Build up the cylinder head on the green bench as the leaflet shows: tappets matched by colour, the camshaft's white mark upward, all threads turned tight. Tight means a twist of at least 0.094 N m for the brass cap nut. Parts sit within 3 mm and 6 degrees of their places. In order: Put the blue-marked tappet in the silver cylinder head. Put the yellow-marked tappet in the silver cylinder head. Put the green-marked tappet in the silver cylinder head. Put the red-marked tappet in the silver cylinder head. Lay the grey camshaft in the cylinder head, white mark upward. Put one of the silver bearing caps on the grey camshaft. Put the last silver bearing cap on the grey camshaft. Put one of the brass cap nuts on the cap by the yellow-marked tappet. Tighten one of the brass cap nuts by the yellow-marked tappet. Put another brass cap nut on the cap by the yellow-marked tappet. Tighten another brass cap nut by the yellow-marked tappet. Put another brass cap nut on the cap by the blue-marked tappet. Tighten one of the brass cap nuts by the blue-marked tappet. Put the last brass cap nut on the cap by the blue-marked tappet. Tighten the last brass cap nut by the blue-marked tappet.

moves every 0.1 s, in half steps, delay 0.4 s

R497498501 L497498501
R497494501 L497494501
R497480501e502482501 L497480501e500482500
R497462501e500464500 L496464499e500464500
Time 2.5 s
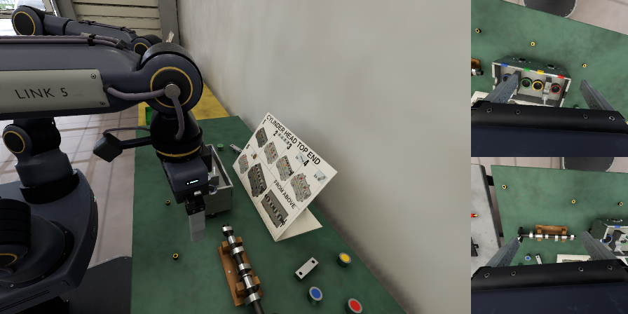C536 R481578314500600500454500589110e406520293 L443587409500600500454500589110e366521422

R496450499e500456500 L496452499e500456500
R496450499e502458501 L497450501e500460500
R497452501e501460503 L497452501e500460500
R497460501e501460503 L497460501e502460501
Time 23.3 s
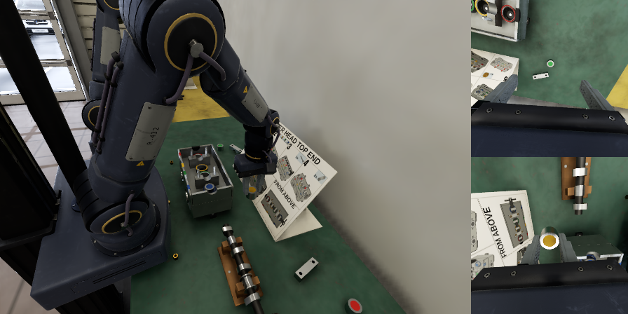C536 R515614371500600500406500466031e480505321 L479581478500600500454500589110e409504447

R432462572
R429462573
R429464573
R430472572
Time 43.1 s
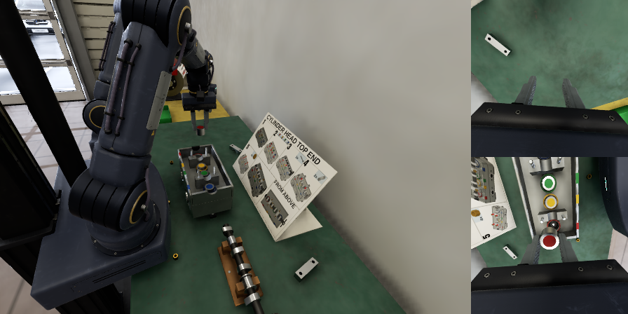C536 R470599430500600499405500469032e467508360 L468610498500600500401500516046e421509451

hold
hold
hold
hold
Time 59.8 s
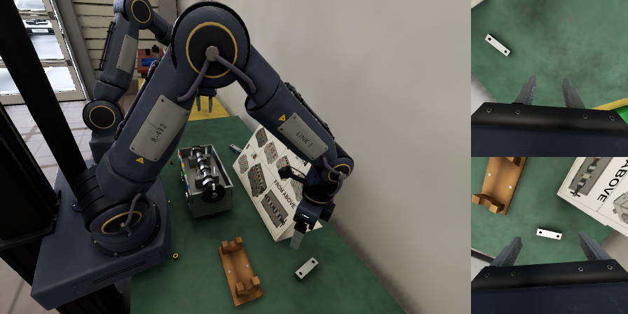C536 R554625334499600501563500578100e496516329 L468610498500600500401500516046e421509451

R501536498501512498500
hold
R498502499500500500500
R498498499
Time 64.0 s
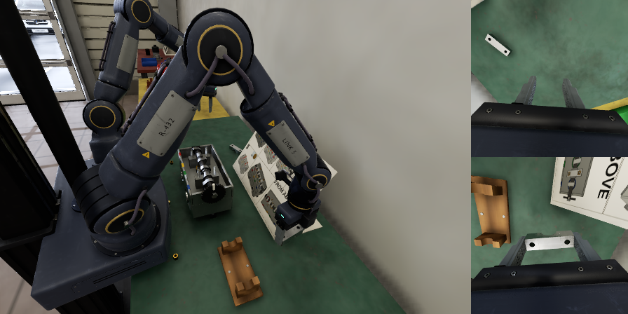C536 R541629344500600500585500552079e487510338 L468610498500600500401500516046e421509451

R423456561499506502500
R423456561502506501500e434480501
R423456561502506501500e437482498
R423456561499508502500e443486494
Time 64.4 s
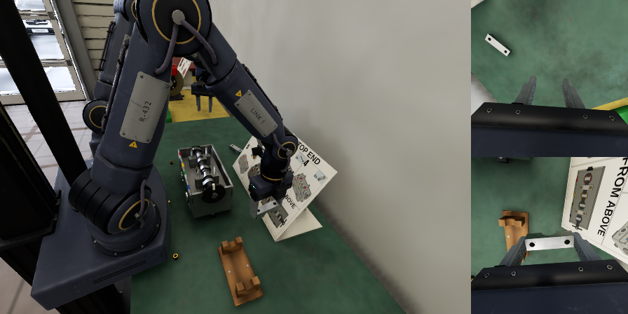C536 R524620358501600500588499548079e472503339 L468610498500600500401500516046e421509451

R423456561499506502500
R425456560500506500500
R425456560502506501500
R425470560502508501500
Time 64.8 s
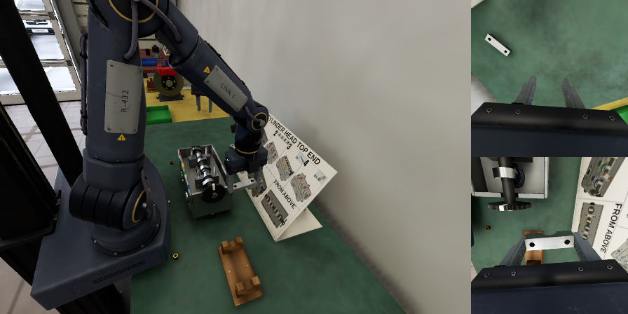C536 R507610372500600500590500543079e458499338 L468609498500600500401500516046e421509451

R429496556500508500500
R443520544500508500500
R472538520
R491536503501502503500
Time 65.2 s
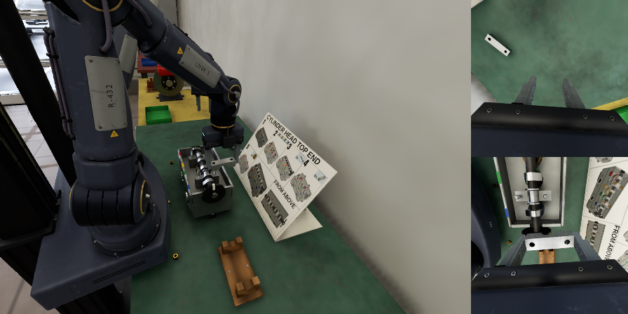C536 R491601385500600500592500539079e448497337 L468610498500600500401500516046e421509451

hold
hold
hold
hold
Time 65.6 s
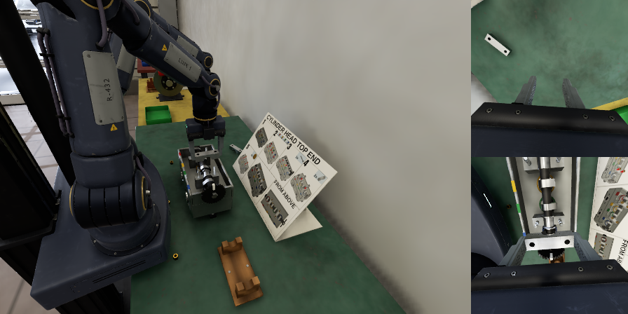C536 R481606393500600500594500534079e445499345 L468610498500600500401500516046e421509451

hold
hold
R501500496
hold
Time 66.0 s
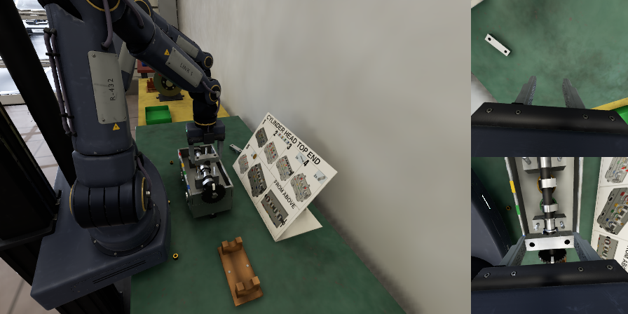C536 R481607393500600500594500534079e445499344 L468610498500600500401500516046e421509451

R499500497
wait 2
R497514501
R496530507501502498500
R496534505
R497532501500500500500
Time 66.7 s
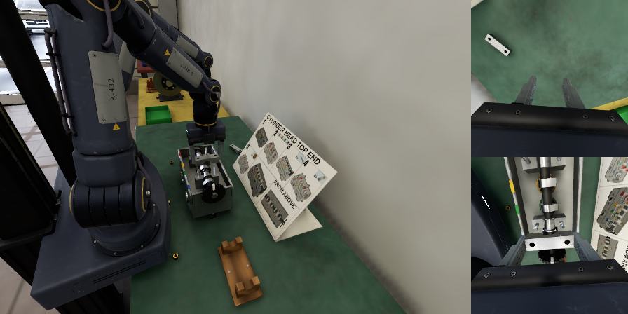C536 R481607393500600500594500534079e445499345 L468610498500600500401500516046e421509451

R499530497
R499526497
R499524497
R499526497
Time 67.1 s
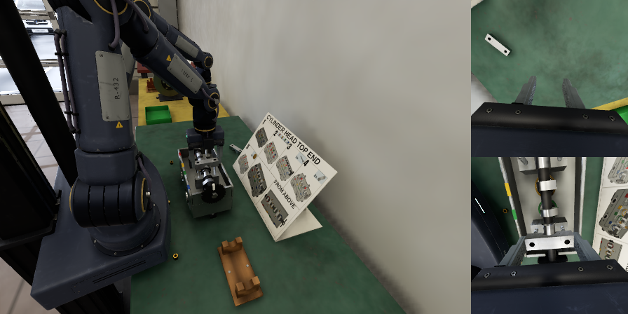C536 R481615395500600500594500533079e446501351 L468610498500600500401500516046e421509451

R499524497
R499522497
R499512497
hold
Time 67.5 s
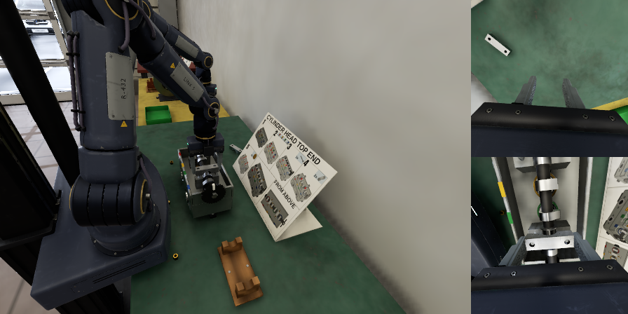C536 R481621395500600500594500533079e447503356 L468610498500600500401500516046e421509451

hold
R499502497500500500514
hold
hold
hold
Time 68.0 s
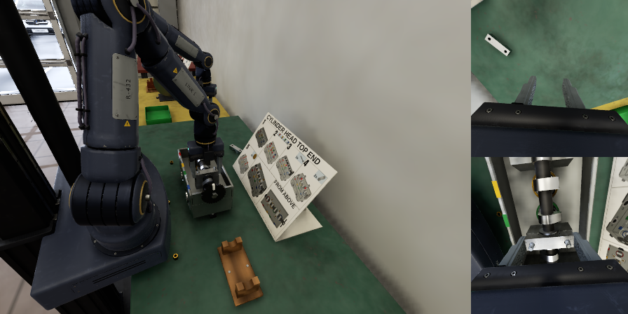C536 R481624395500600500594500533079e448504358 L468610498500600500401500516046e421509451

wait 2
R499484497 L508504494500504500540
R499462497 L527518488500512500540
R504444489500492500500 L546534482500520500540
R509432473500480500500 L565548475500528500540
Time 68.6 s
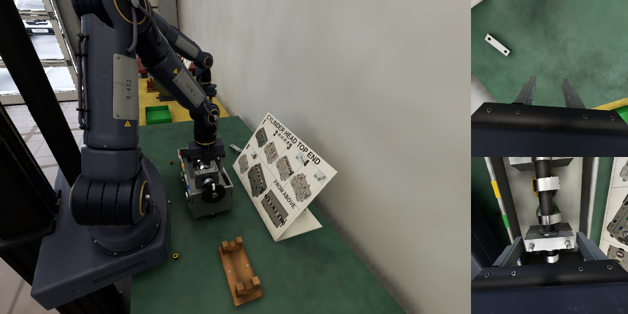C536 R481624395500600500594500533093e449504358 L468610498500600500401500516046e421509451

R517444449500472500500 L576556473500532500540
R527470418500468500500 L579558471500532500540
R534486404500468500500 L579558471501532498529
R536490398500466500500 L579560471501534498500
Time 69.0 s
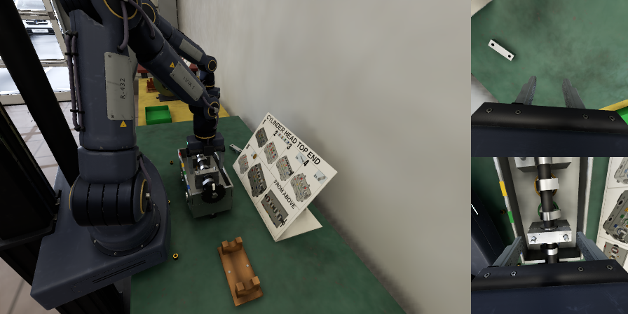C536 R481615393500600500593500538093e447500347 L476615496500600500404500527050e429514453

R535492396498466499500 L577560471501534498500
R535492396498466499500 L576560473501534498500
R534492397498466499500 L560556478501530498500
R536492398498466499500 L533550488501522498500
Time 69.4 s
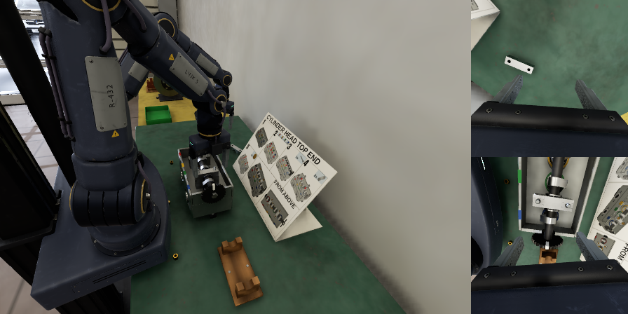C536 R488608376500600501581500559093e452497327 L494629490500600499414500550101e444524455

R534492397498466499500 L513534494501514498500
R533492399498466499500 L503514499
R527502418499470497500e497526434
R518520447499476497500e500506487 L498498499
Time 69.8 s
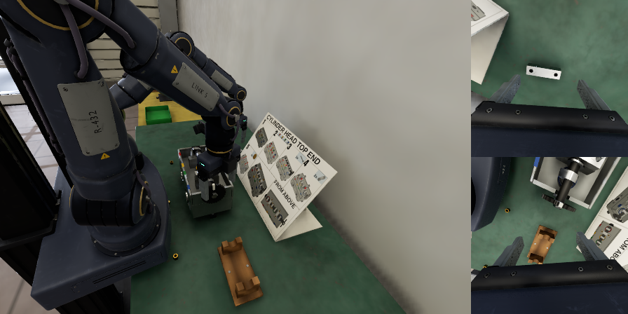C536 R496607354500600501563500578093e456500304 L508642484500600499428500569101e454536456

R508524475498484499500e502490526
R501512492498492499500
hold
hold
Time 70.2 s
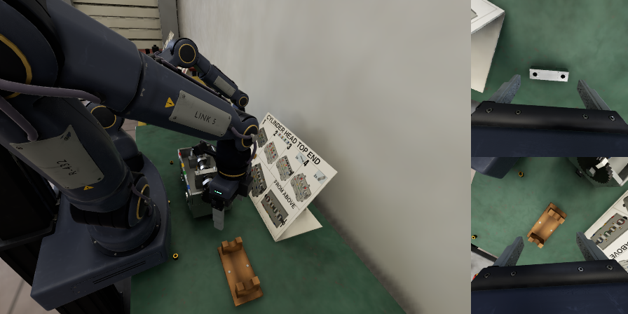C536 R503607335500600501543499590093e456505289 L509645484500600500431500572101e455537457

hold
hold
hold
R497498501
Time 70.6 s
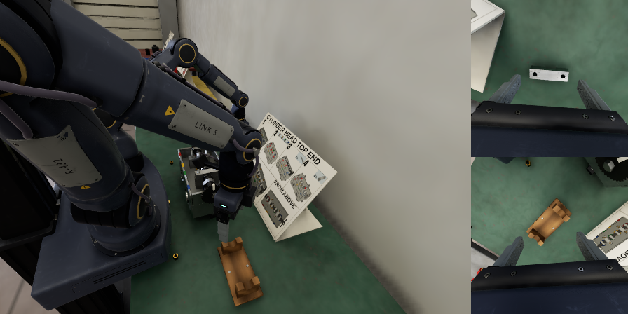C536 R503610333500600500538500593093e456504291 L509645484500600500431500572101e455537456

hold
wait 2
L498514499
L498530499
L498540499
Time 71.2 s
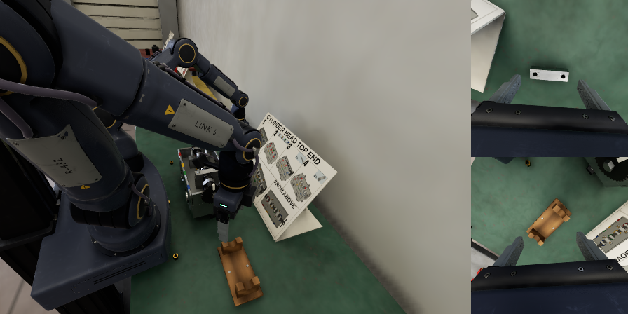C536 R503610333500600500538500593093e456504291 L509645484500600500431500572101e455537456

L500538500
L498530499
L498522499
L498512499
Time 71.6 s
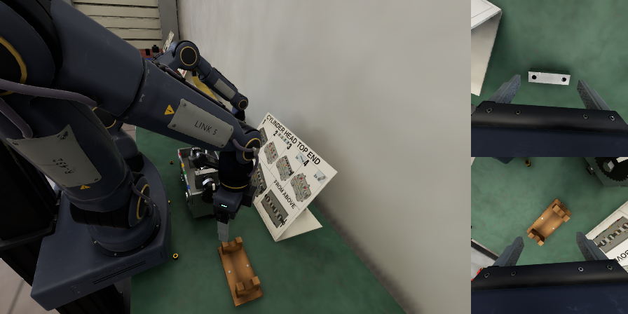C536 R503610333500600500538500593093e456504291 L509651484500600500431500572101e456541457

hold
hold
L498498499500500500466
hold
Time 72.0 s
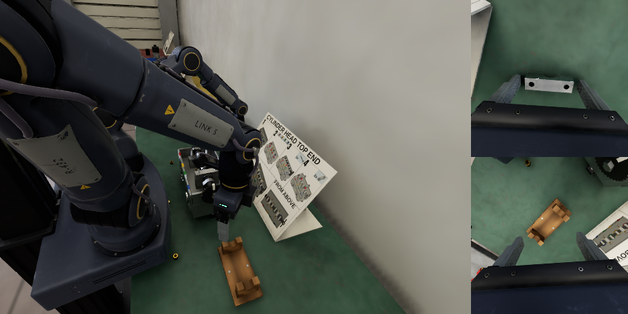C536 R503610333500600500538500593093e456504291 L509656484500600500431500572101e458544458

L498498499
hold
hold
hold
L498494499
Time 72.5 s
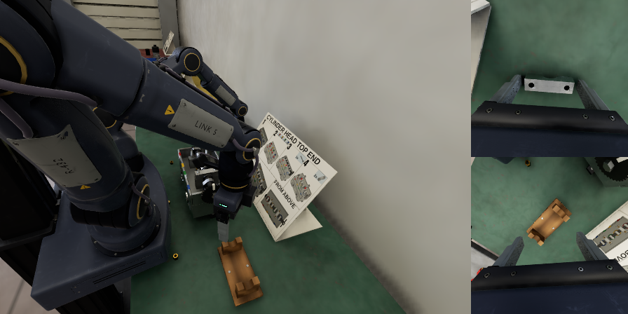C536 R503610333500600500538500593093e456504291 L509656484500600500431500572084e458544458

L498474499500494500500
L498448499500488500500
L497422497502480501500
L492402491502472501500
L485396480500466500500
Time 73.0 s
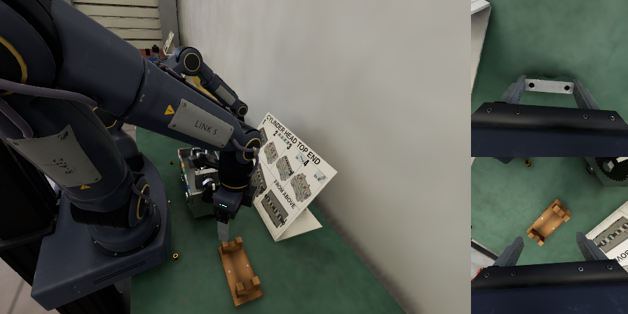C536 R503610333500600500538500593093e456504291 L509655484500600500430500572079e457543458

L480402472498464499500
L473412460500464500500
L464424448499464502500
L456432437499464502500
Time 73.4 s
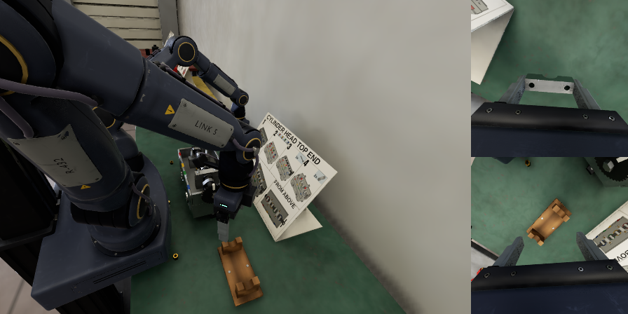C536 R503610333500600500538500593093e456504291 L509637483500600501419500558079e452530452

L450444429500464500500
L446456421500466500500
L443466418499468502500
L442474415499468502500
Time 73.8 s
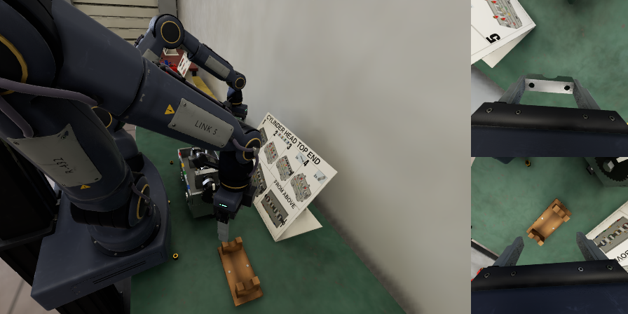C536 R503610333500600500538500593093e456504291 L502619473500600500406500534079e442516442

L440478415500468500500
L439476412500468500500
L440476413500470500500
L440478413499470502500
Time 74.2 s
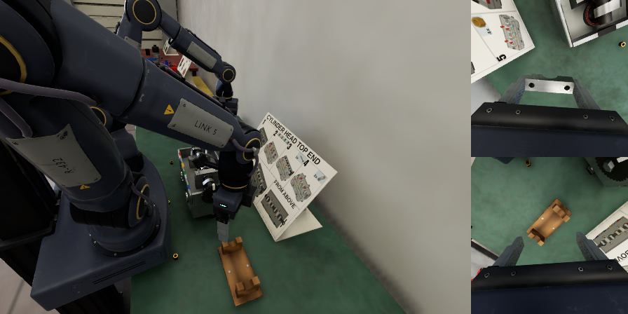C536 R503610333500600500538500593093e456504292 L490610456500600500400500508079e429505432

L443484418499470502500
L458502442500474500500
L477520469498480499500
L490516486
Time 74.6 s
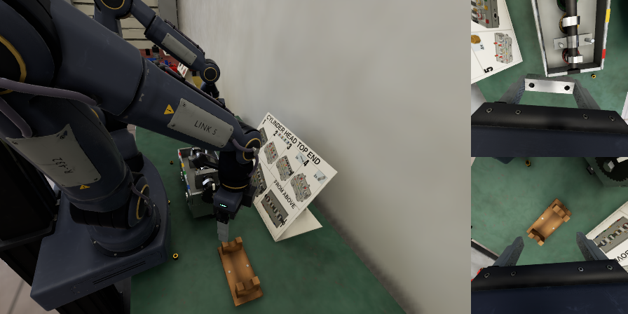C536 R503610333500600500538500593093e456504292 L477605436500600501401501484079e413499426

L497504497500496500500
hold
hold
L502516494
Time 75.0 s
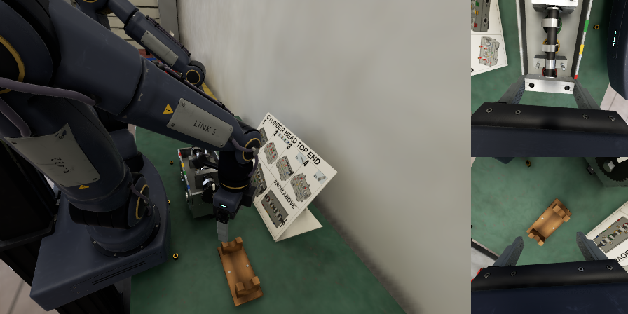C536 R503610333500600500538500593093e456504292 L470607425500600500406500467079e410498424

L503532491
L503536492
L499532496
L498530499
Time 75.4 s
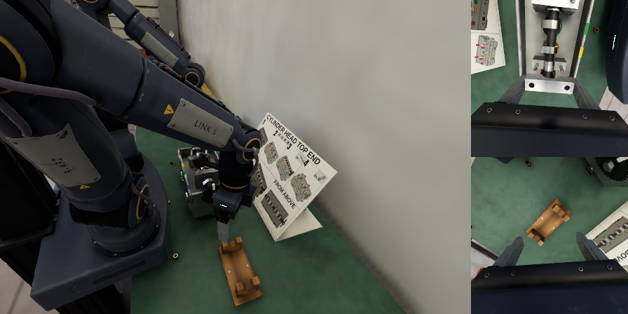C536 R503610333500600500538500593093e456504292 L470607425500600500406500466079e411498423

L497526501
L498526499
L498526499
L497524501
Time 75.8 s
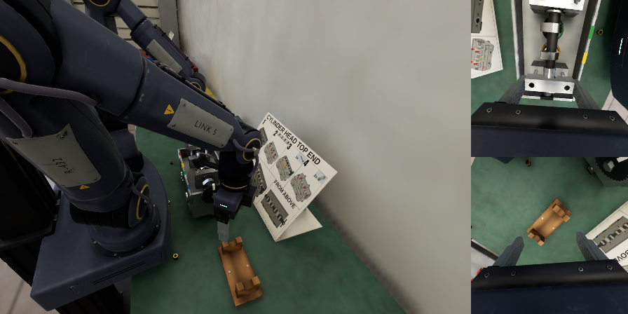C536 R503610333500600500538500593093e456504292 L471615424500600500406500466079e418500421

L497522501
L498512499
hold
hold
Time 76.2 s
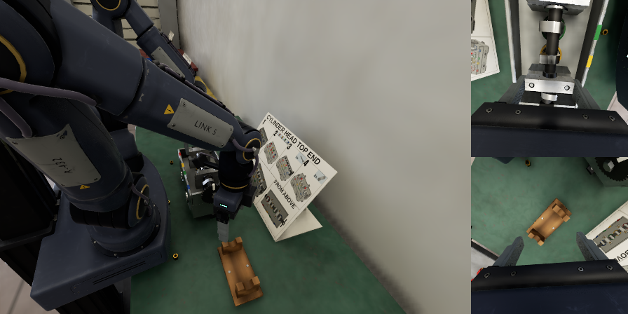C536 R503610333500600500538500593093e456504292 L471622424500600500406500466079e424501420

hold
L496500499500500500514
hold
hold
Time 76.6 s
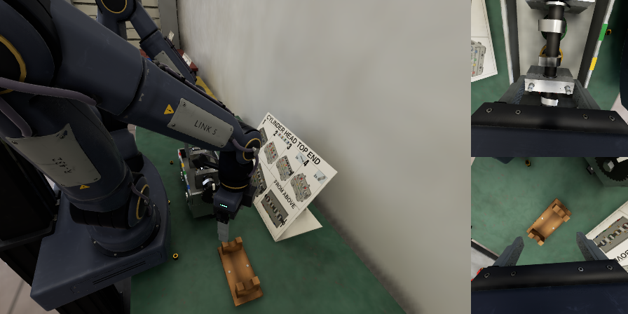C536 R503610333500600500538500593093e456504292 L471624424500600500406500466079e425502420

L497500501
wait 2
L498486499
L498464499
L498446499500506500500
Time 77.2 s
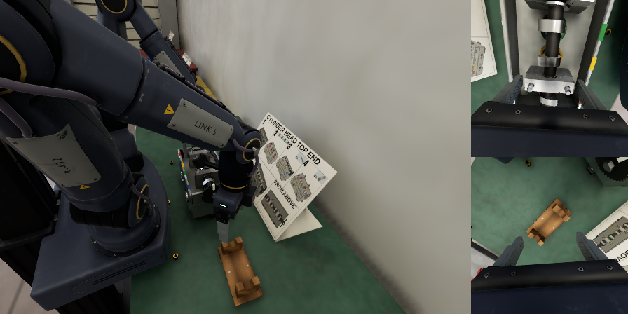C536 R503610333500600500538500593093e456504292 L471624424500600500406500466093e425502420

L497440501500518500500
L497442501500526500500
L497454501500528500500
L498468499500522500500
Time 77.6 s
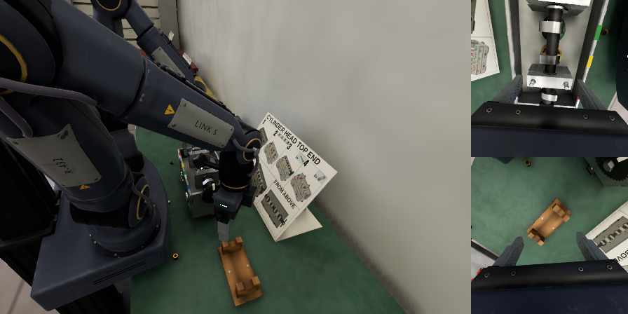C536 R503610333500600500538500593093e456504292 L471617423500600500405500468093e419500421

L498486499500510500500
hold
hold
hold
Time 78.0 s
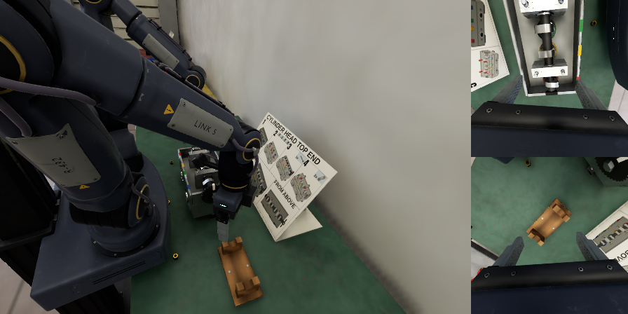C536 R503610333500600500538500593093e456504292 L471607424500600500401500486093e410498425

B497501500
B486503500
B472506500
B460510500
B451512500
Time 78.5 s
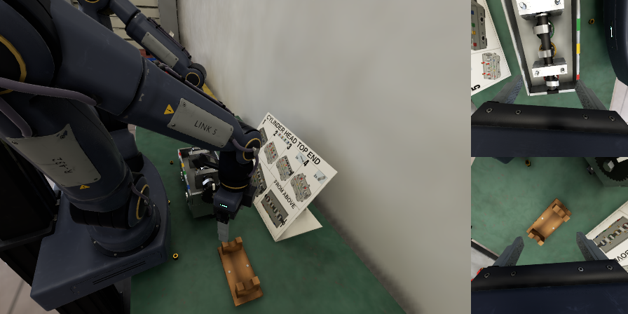C536 R503610333500600500538500593093e456504292 L471607424500600500401500487093e410498425

B446513500
B446513500
B449512500
B457510500
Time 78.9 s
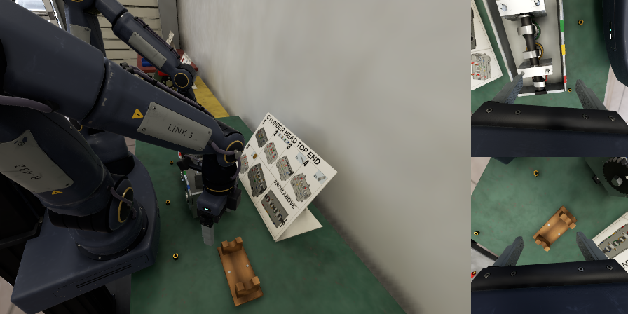C536 R489610330500600500538499593093e439504286 L457607420500600500401500487093e393498421

B468508500
B482504500
hold
hold
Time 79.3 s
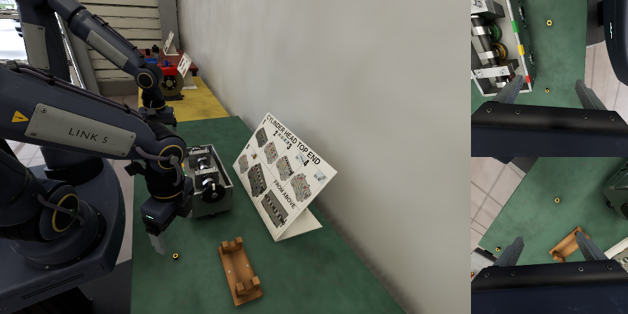C536 R466609324500600500538500593093e417504282 L433607414500600500401500487093e371498415

hold
hold
hold
L506512487500502500460
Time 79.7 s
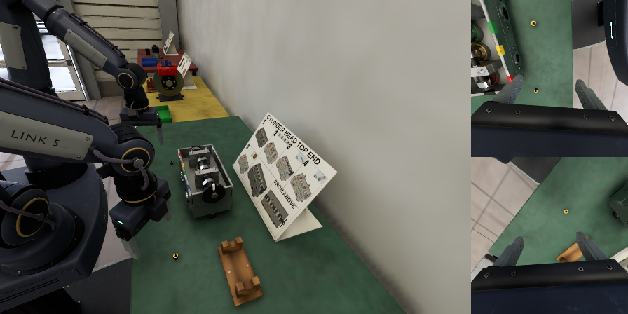C536 R459610322501600500538499593093e412504281 L427607412500600500401500487093e367498414

L517528474500504500460
L528544459500506500460
L534556448500510500460
L538564441500510500460
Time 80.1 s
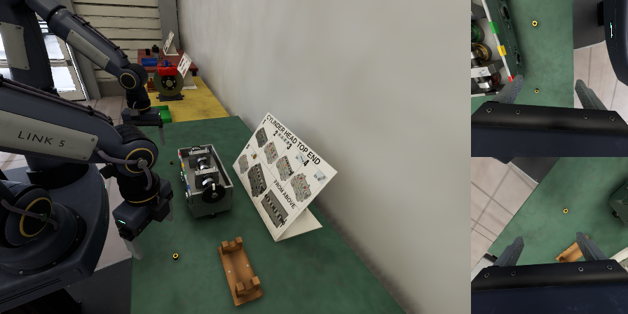C536 R460610322500600500538500593093e412504281 L427607412500600500401500487093e368499413

L538564441499510497464
L535568446499510497500
L531574451499510497500
L523580463501512498500
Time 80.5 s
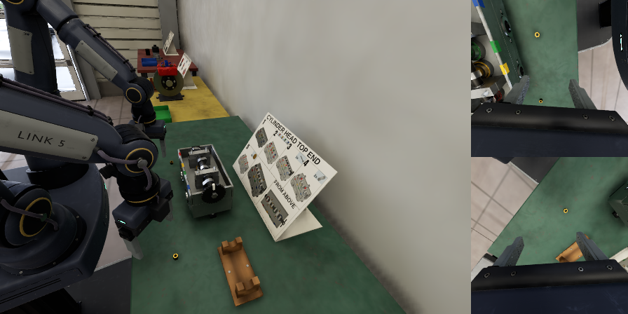C536 R460610322500600500538500593093e412504281 L434618403499600501400499493056e384502404

L516580476500510500500
L508566488498508499500
L501546496499506497500
L498520499
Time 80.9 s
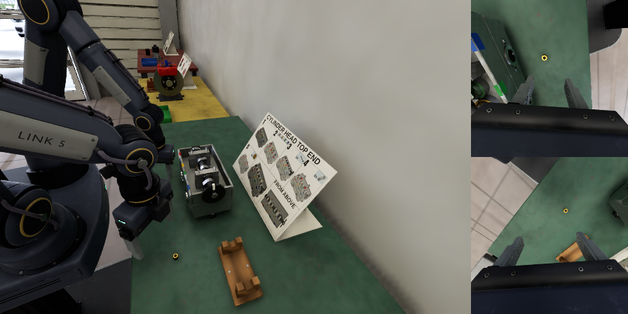C536 R460610322500600500538500593093e412504281 L442634391500600500400500500042e401512396

L496506501
hold
hold
hold
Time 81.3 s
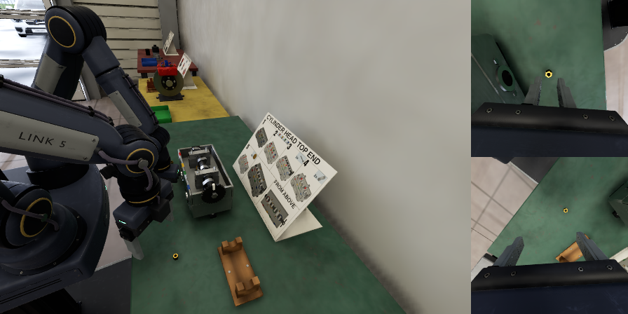C536 R460610322500600500538500593093e412504281 L444647389500600500400500506027e409518393

hold
L499512502
L501528503
L499536502
L499534502
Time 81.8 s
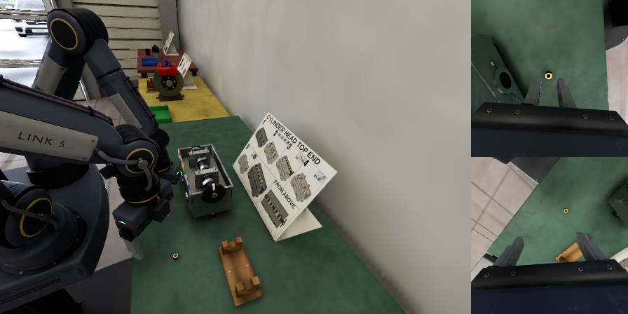C536 R460610322500600500538500593093e412504281 L444647389501600500400501506027e409518394

L497528501
L497520501
L496510499
hold
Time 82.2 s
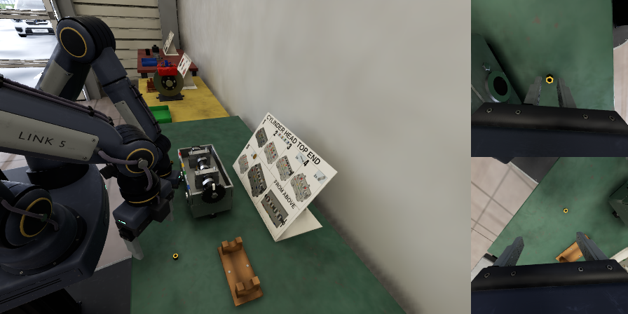C536 R460610322500600500538500593093e412504281 L444654389500600500400500506027e414523393

hold
L497498501499500502473
hold
hold
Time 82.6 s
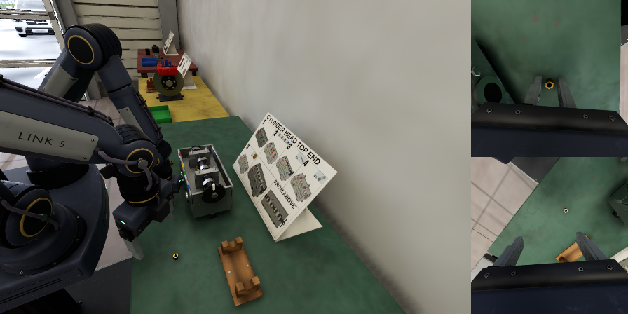C536 R460610322500600500538500593093e412504281 L444658389501600500400501506027e416526392

hold
hold
hold
L497496501
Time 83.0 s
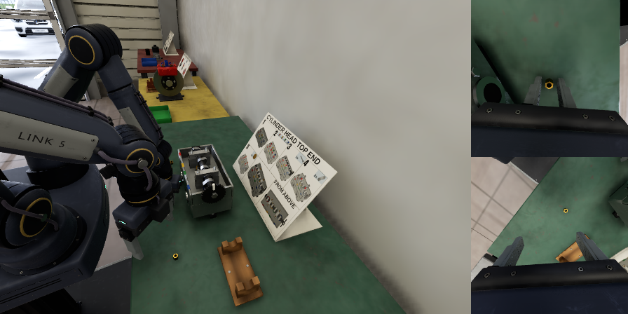C536 R460610322500600500538500593093e412504281 L444657389500600500400500506013e416526393

L497474501501496498500
L499448502501492498500
L501418504500484500500
L503400511500478500500
L508396520500474500500
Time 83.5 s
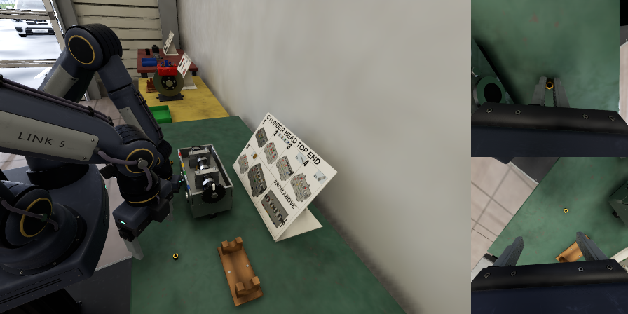C536 R460610322500600500538500593093e412504281 L444657389500600500400500506012e415524393

L515398530499472502500e441456527
L525402544500472500500
L532414557500472500500
L537424567500472500500
